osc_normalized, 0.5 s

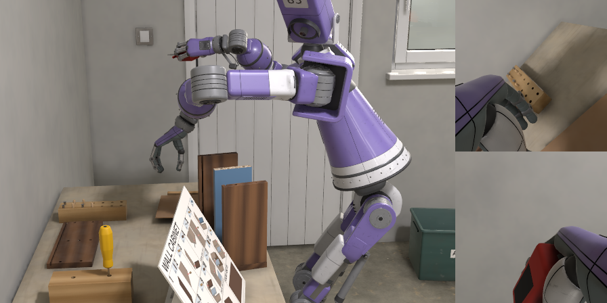R 557 -324 452, 67 -66 -34, 73 66 16, 33, tips -2 22 121, 24 65 124, 6 74 126, -14 67 122. L 508 114 168, -7 10 -99, -100 -7 7, 40, tips 15 -19 124, 21 -74 126, 4 -74 125, -13 -74 122. Base. Camera 0 1917 791, 17 -94 -29, -98 -17 -1

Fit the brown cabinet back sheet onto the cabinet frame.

[0.000, 0.000, 0.000, 0.000, 0.000, 0.000, 0.63, 0.000, 0.000, 0.000, 0.000, 0.000, 0.000, 0.000, 0.000, 0.000, 0.000, 0.000, 0.000, 0.025, 0.106, -0.022, -0.100, -0.101, 0.544, 0.17, 0.000, 0.000, 0.000, 0.000, 0.000, 0.000, 0.000, 0.000, 0.000, 0.000, 0.000, 0.000, 0.000, 0.000, 0.000]
